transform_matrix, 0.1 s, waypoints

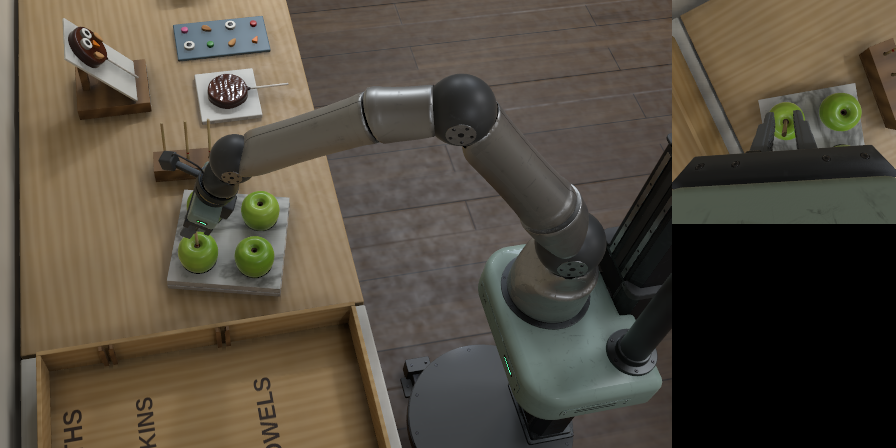R 663 -190 141, 37 -14 -92, -34 -94 0, 24. Camera 653 666 1389, -16 -54 -83, -98 21 6
matrix: 0.862 -0.343 0.374 0.663 -0.314 -0.939 -0.138 -0.190 0.398 0.002 -0.917 0.141; gripper: 0.024

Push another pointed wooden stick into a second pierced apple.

matrix: 0.864 -0.342 0.371 0.664 -0.315 -0.940 -0.133 -0.190 0.394 -0.002 -0.919 0.160
